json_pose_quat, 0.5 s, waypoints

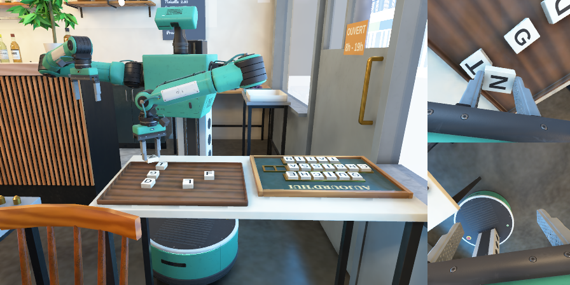R 387 -301 254, 0 0 -100, -18 -98 0, 110. L 506 39 63, 1 0 -100, 80 -61 1, 43. Base. Camera 1423 529 429, -92 -25 -30, -26 97 -1
{"right": {"position": [0.387, -0.301, 0.254], "rotation": [0.002, -0.996, 0.093, 0.000], "gripper": 0.110}, "left": {"position": [0.506, 0.039, 0.063], "rotation": [0.004, 0.896, 0.444, 0.005], "gripper": 0.043}, "base": [0.000, 0.000, 0.000]}

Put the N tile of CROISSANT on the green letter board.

{"right": {"position": [0.387, -0.300, 0.254], "rotation": [0.001, -0.996, 0.092, 0.000]}, "left": {"position": [0.466, 0.215, 0.073], "rotation": [0.002, 0.814, 0.581, 0.004], "gripper": 0.035}}
